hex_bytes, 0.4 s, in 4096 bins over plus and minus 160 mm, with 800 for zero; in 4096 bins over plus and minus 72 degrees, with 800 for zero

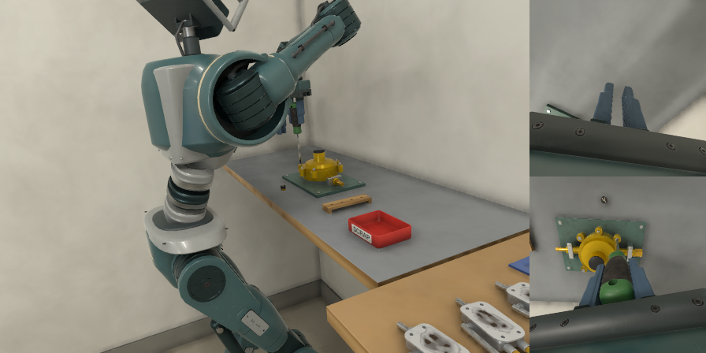R 83 171 1165, 1 100 1, -60 0 80, 32. L 39 250 1446, 0 100 0, 73 0 68, 15. Base. Camera 380, -3 29 96, 99 11 0

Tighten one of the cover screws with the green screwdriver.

8008028008117FAC31FFF800800800800800800DE2800800800
